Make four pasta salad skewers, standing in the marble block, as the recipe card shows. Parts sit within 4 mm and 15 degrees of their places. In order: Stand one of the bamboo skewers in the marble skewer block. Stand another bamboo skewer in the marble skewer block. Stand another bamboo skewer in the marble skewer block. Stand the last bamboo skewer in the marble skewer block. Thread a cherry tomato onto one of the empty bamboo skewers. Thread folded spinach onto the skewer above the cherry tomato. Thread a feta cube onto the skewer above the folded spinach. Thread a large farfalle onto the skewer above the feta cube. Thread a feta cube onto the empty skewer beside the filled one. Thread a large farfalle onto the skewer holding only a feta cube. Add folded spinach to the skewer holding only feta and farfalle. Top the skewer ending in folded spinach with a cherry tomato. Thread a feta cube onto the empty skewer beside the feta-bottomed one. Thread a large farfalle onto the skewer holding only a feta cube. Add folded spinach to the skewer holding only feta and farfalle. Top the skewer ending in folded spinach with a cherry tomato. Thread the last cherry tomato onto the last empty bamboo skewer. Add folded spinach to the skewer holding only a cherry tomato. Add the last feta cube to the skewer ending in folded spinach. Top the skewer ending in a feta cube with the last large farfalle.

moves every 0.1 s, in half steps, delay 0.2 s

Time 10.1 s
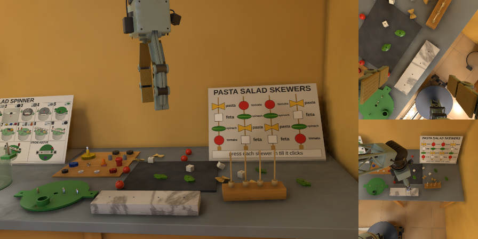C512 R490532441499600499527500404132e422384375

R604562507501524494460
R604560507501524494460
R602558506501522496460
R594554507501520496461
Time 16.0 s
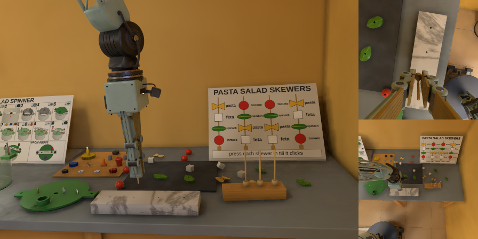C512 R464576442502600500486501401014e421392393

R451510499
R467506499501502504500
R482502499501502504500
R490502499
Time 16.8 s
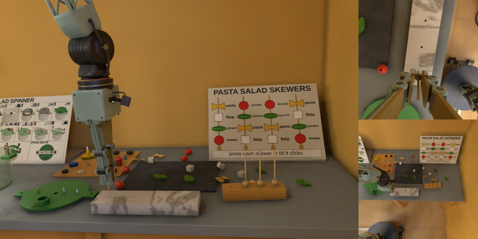C512 R449579442500600500484500401014e416391395

R500512500
R500526500
R500532502
R500528500
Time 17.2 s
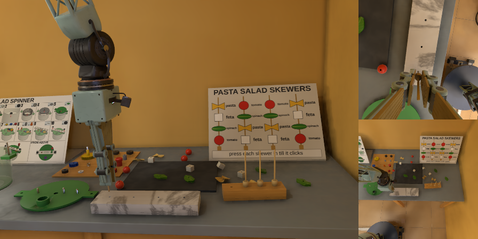C512 R449581442500600500484500401014e417392397

R498524500
R500524500
R500518500
R500512500
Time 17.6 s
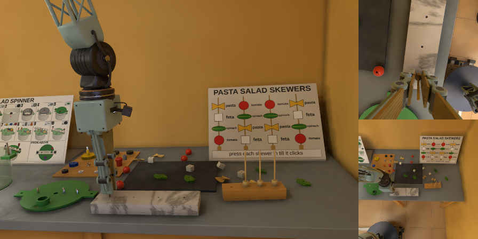C512 R449586442500600500484500401014e419394400

R500506500
R500506500500500500515
hold
hold
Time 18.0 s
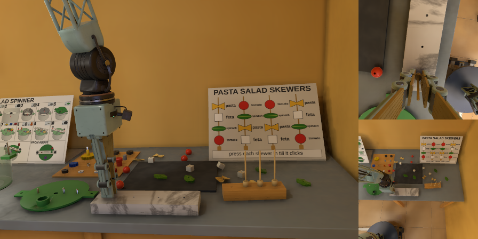C512 R449588442500600500484500401014e420396402

hold
hold
hold
hold
hold
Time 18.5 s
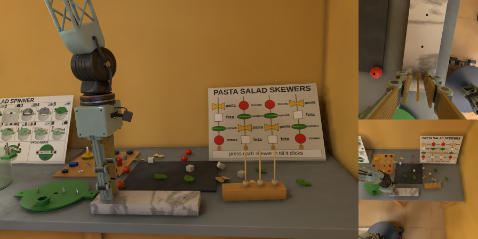C512 R449589442500600500484500401030e421397402

R508484501
R522470501
R553464501500498500500
R581470501
R601472502498498500500
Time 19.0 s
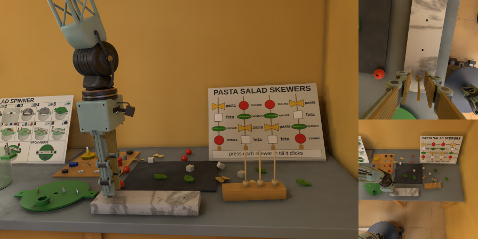C512 R454584442500600500485500401030e421394398

R605472501500498500500
R606474503500496498500
R607474501
R607472503499498496500
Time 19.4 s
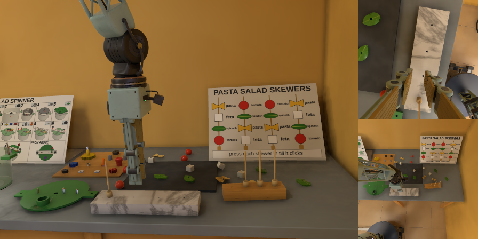C512 R475578442499600500487500401030e430396393

R607472503499498496500
R607474503499496496500
R607474503499496496500
R607474503
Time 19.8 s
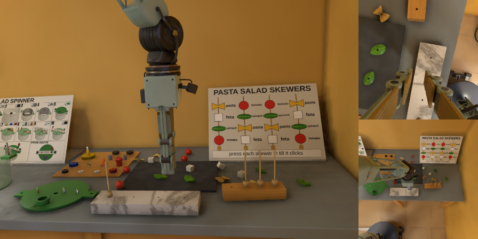C512 R497572443498600500489500401030e440399390

R607474503499498496500
R607474503499496496500
R605474501
R599476502501498496500
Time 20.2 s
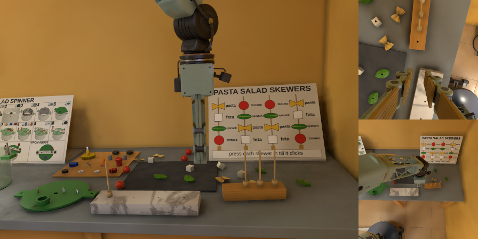C512 R519566444498600500491499400030e449405389

R591478503501498496500
R577482501
R561486501499498496500
R541490502
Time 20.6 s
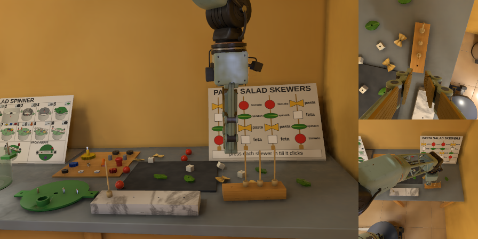C512 R538561444498600500493500400030e458411388

R527494502
R514498500
hold
hold
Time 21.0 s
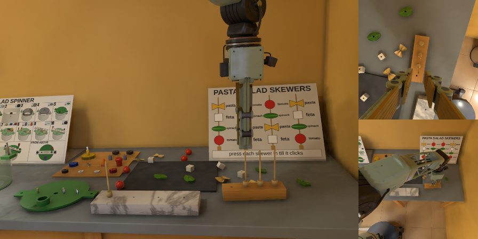C512 R545560444499600500493500400030e461414388

hold
hold
hold
R500520500
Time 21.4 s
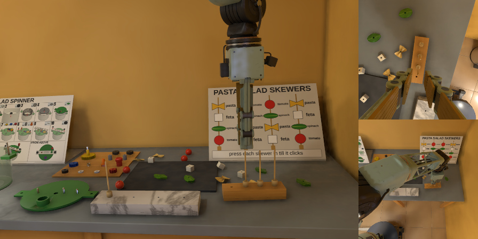C512 R545560444500600500493500400030e461413388

R498544500
R498574502
R498588500
R500588500
R500578500
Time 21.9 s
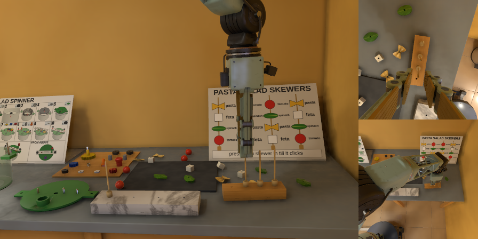C512 R544570444500600499493499400030e465419391

R500558500
R500542500
R500526500
R500514500
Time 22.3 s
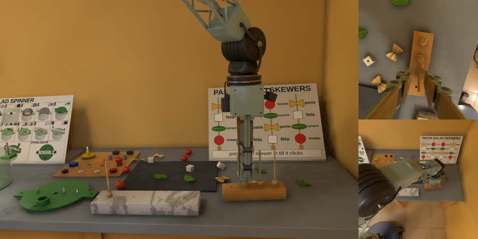C512 R544585444499600499493499400030e470425394

R500508500
hold
R500500500502500500470
hold
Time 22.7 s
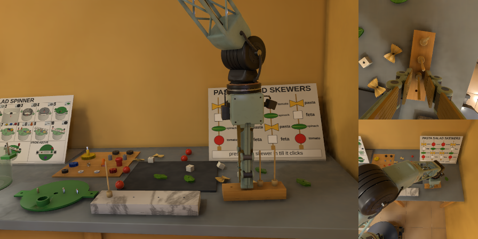C512 R544588444500600500493500400030e470426395

R500500498500500500500
hold
hold
hold
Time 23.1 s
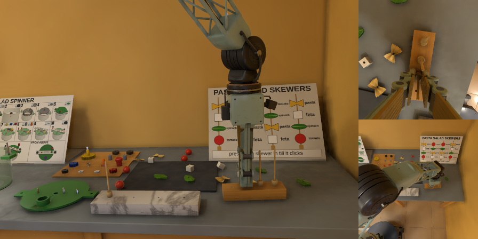C512 R544588444500600500493500400014e470426394

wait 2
R500478500
R498454500
R496424501500502500500
R488412500
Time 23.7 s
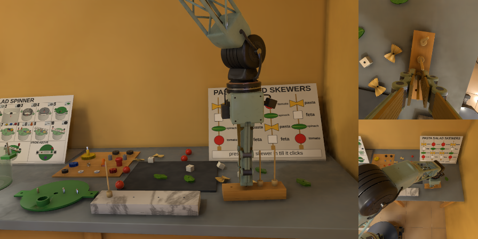C512 R544584444500600500493500400014e469424393

R455424496498502502500
R421446495498504502500
R398480496
R388502494498502502500
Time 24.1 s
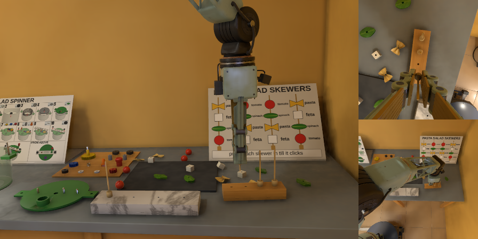C512 R536569443501600501491501400014e459412389

R388518492499502504500
R386520492499504504500
R388518494499504504500
R388518494499504504500
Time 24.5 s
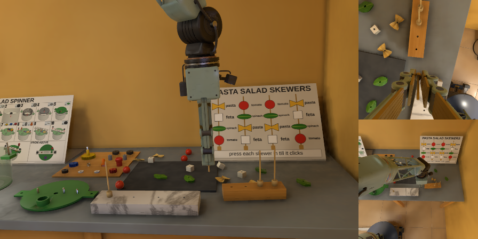C512 R513571442502600500489501401014e446403389

R388518494
R390520492499502504500
R392518493499502504500
R398518492501504504500
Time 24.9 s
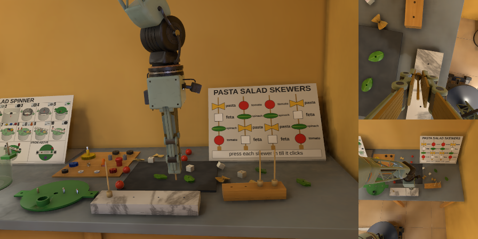C512 R493574441502600500487500401014e438398390

R412514494
R429512496
R449510497499502506500
R465506499
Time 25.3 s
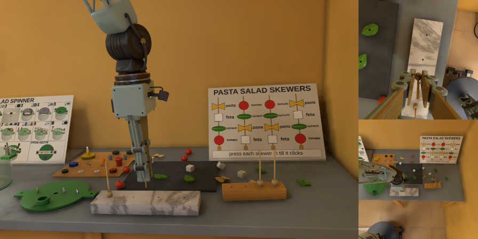C512 R471578439502600500485501401014e427393392

R480504499
R490502499
R496502501
hold
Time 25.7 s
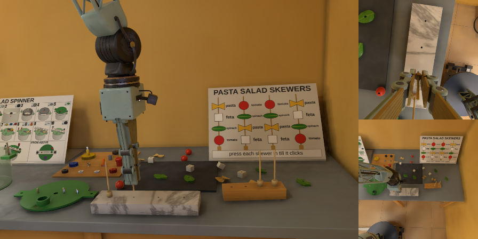C512 R466579439500600500484500401014e425393393

hold
hold
R502512500
R502524500
R502530500
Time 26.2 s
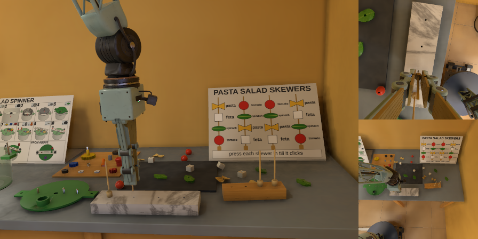C512 R466579439500600500484500401014e426394393

R500528500
R500526500
R500524500
R500518500
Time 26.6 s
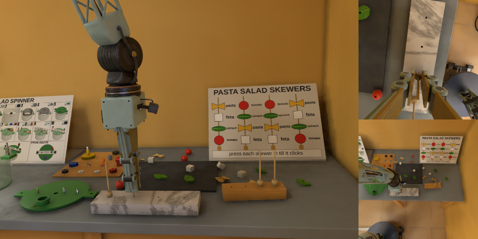C512 R466585439500600500484500401014e429397397

R500514500
R500508500
R500504500500500498515
R500504500500500500500
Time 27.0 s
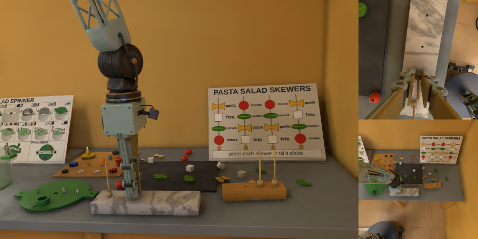C512 R466588439500600500484500401014e430399398

hold
hold
hold
hold
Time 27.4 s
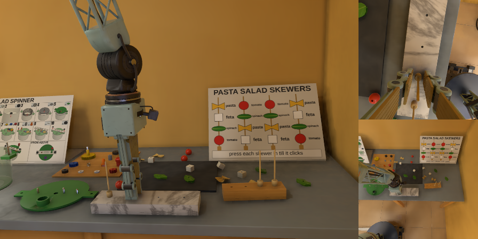C512 R466589439500600500484500401030e431399399

hold
R500500500
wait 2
R510484501
R526470500500498500500
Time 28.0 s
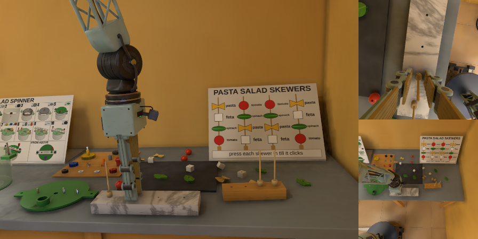C512 R466589439500600500484500401030e430399399

R557462502
R585468504500498500500
R602470506
R608468505500496500500
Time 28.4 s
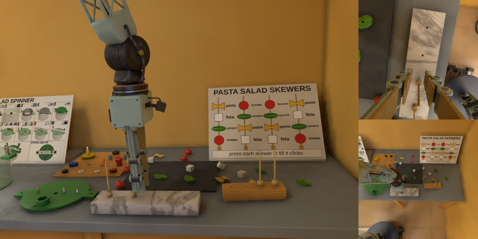C512 R474583439500600500485500401030e431397395

R610470506
R612470506500496498500
R612470506
R612470504499496496500
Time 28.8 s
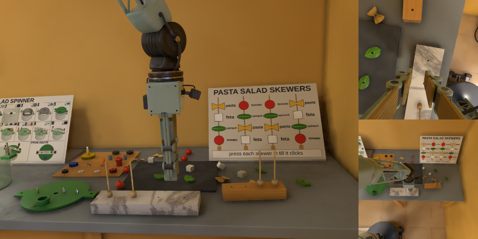C512 R499575441498600500488500401030e442401390

R610472504
R610470504499496496500
R612470506
R612470506501496496500
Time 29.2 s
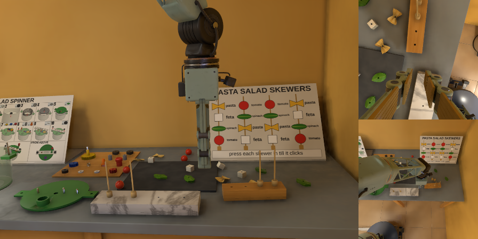C512 R522569442498600500490500400030e452407389

R606474505
R598474504
R581480504499498496500
R565484505
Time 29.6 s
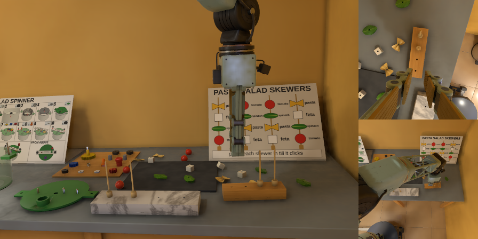C512 R541563443498600500492500400030e460412388

R545490504
R529492502
R514496500
hold
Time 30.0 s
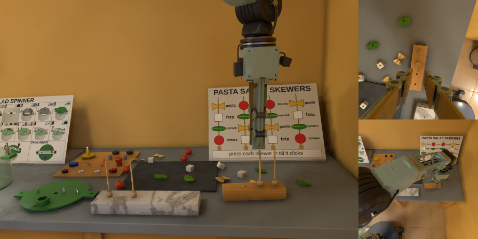C512 R554560443499600500493500400030e467419388

hold
hold
hold
R500522502
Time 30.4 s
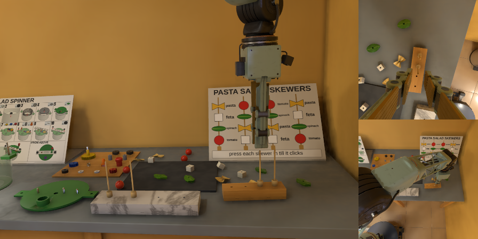C512 R554560443500600500493500400030e467419388

R500546502
R500576500
R500586500
R500588500
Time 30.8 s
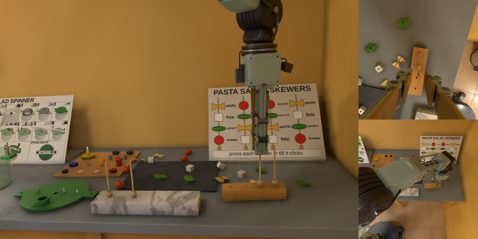C512 R554568443499600500493500400030e470422390

R500580500
R500560500
R500542500
R500526500
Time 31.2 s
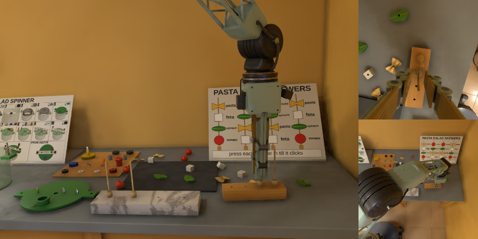C512 R554585443499600499493499400030e475430393

R500516498
R500506500
hold
hold
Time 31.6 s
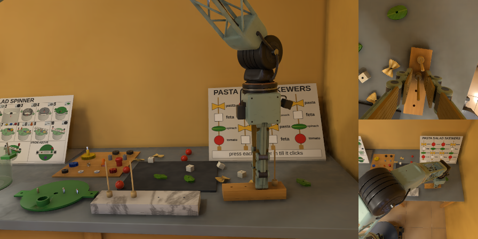C512 R554589443500600500493500400030e476432394

R500500500500498500470
hold
R500500500500500500500
hold
hold
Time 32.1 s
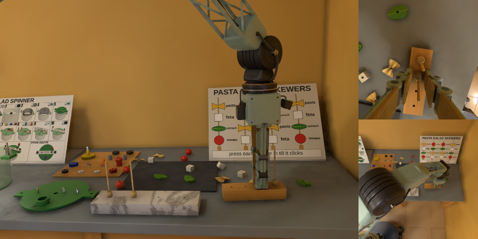C512 R554589443500600500494500400023e476432394

hold
hold
hold
R500478500
R498452500
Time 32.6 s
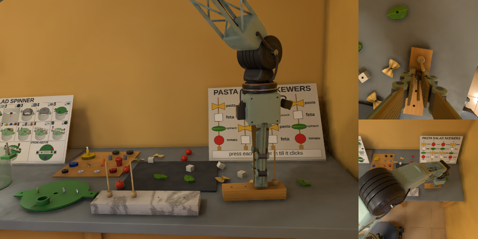C512 R554589443500600500493500400014e476431394

R494420499500502500500
R484410498
R449424493498504502500
R414454492
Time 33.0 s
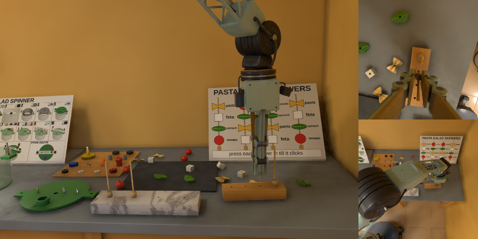C512 R553575443501600500493500400014e470423391

R392488491498504500500
R383506490498504502500
R383520488499504504500
R383522488
